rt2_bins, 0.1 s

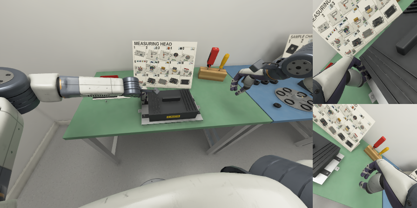R 394 -456 188, 0 1 -100, 98 -20 0, 14, tips 15 33 125, 24 61 125, 7 62 125, -10 40 66, -21 39 59. L 564 -41 36, 0 0 -100, -94 35 0, 0, tips 15 -39 125, 24 -55 125, 7 -54 125, -10 -41 62, -21 -39 56. Base. Head -13 49. Camera 126 -18 507, 64 -15 -76, -23 -97 0

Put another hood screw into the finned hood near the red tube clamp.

0 128 128 128 128 128 128 219 128 128 128 128 128 128 128 128 128 128 128 128 128 128 128 128 129 128 128 128 128 255 128 128 128 128 128 128 128 128 128 128 128 128 128 128 128 128 128 128 128 128
